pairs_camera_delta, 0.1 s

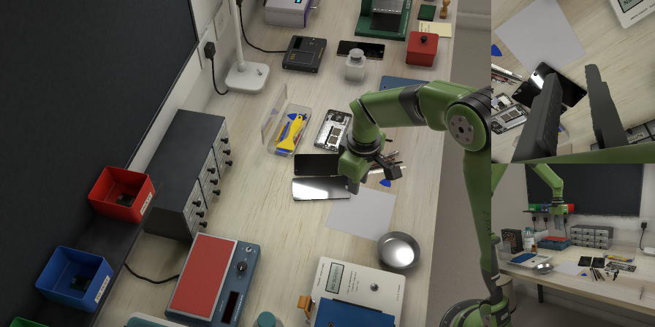R 243 50 1073, 9 62 78, -61 66 -45, 25. Camera 1101, -9 -61 -78

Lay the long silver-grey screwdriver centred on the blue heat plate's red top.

position x=+30 y=-27 z=+38 rotation rx=-0.5 ry=-5.7 rz=-7.6
